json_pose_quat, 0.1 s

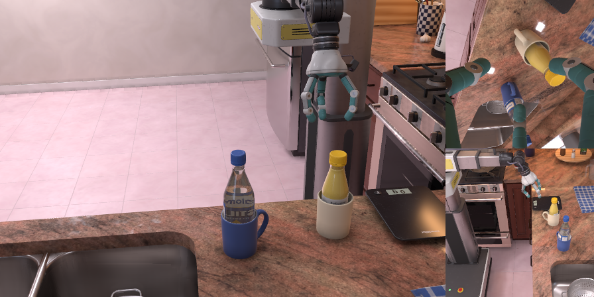R 83 724 246, 2 36 -93, 4 93 36, 79, tips 0 -47 146, 41 23 147, -41 24 147. Camera 409 1770 694, -7 -89 -44, -100 9 -3
{"arm": {"position": [0.083, 0.724, 0.246], "rotation": [0.005, 0.019, 0.983, 0.181], "gripper": 0.079, "thumb": [0.000, -0.047, 0.146], "index": [0.041, 0.023, 0.147], "middle": [-0.041, 0.024, 0.147]}}

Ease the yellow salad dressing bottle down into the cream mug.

{"done": true}
